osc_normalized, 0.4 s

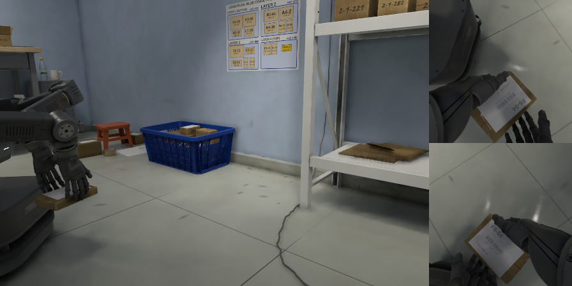R 441 -184 359, -58 54 -61, 61 -21 -77, 23, tips 58 74 73, 27 106 94, 5 113 99, -17 106 95, -38 90 82. L 424 -172 359, 72 -32 -62, 44 -48 76, 24, tips 58 -74 73, 27 -106 93, 5 -114 100, -17 -107 95, -38 -90 83. Base. Camera 857 -1139 673, 4 97 -22, 100 -5 -3

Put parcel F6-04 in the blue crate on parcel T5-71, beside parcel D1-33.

[0.000, 0.000, 0.000, 0.000, 0.000, 0.000, 0.79, 0.000, 0.000, 0.000, 0.000, 0.000, 0.000, 0.000, 0.000, 0.000, 0.000, 0.000, 0.000, 0.000, 0.000, 0.000, 0.000, 0.000, 0.000, 0.000, 0.000, 0.000, 0.79, 0.000, 0.000, 0.000, 0.000, 0.000, 0.000, 0.000, 0.000, 0.000, 0.000, 0.000, 0.000, 0.000, 0.000, 0.000, 0.024, 0.032, 0.009]
